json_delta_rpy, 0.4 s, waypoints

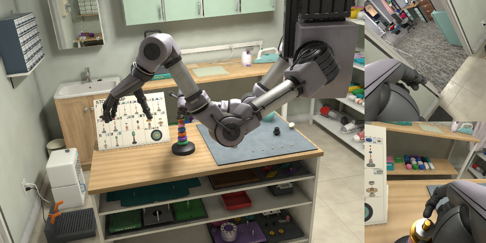R 604 -318 202, 36 -3 -93, -23 -97 -5, 20, tips 15 22 108, 23 71 109, 5 43 74, -11 40 66, -27 38 59. L 592 425 535, 0 0 -100, -100 0 0, 96, tips 15 12 123, 26 -105 124, 5 -106 125, -16 -106 122, -40 -102 103. Base. Camera 254 1270 901, 19 -89 -41, -98 -18 -8

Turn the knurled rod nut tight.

{"right": {"position": {"x": 0.9, "y": -0.8, "z": 0.7}, "rotation": {"roll": -0.5, "pitch": -0.6, "yaw": 53.7}, "thumb": {"thumb_x": -0.1, "thumb_y": 0.1, "thumb_z": 0.0}, "index": {"index_x": 0.1, "index_y": 0.0, "index_z": 0.0}, "middle": {"middle_x": 0.0, "middle_y": 0.0, "middle_z": -0.7}, "ring": {"ring_x": -0.1, "ring_y": 0.0, "ring_z": 0.1}, "little": {"little_x": -0.1, "little_y": 0.0, "little_z": 0.1}}, "left": {"position": {"x": 0.2, "y": -0.4, "z": -0.2}, "rotation": {"roll": 0.0, "pitch": -0.1, "yaw": 0.0}}}
